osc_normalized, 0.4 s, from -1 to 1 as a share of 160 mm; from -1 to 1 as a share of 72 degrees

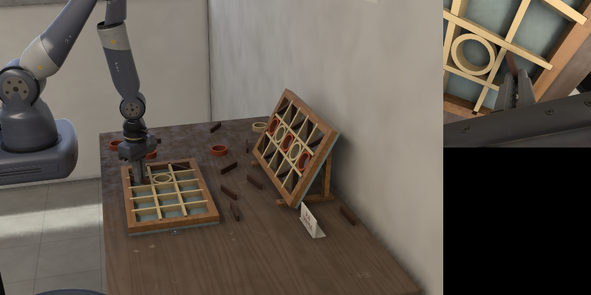R 346 -35 39, 0 0 -100, -72 -69 0, 7. Base. Camera 283 -1470 755, 19 89 -41, 98 -22 -2

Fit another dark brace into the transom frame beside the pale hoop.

[-0.006, -0.002, -0.094, 0.000, 0.001, -0.040, 1.00, 0.000, 0.000, 0.000]
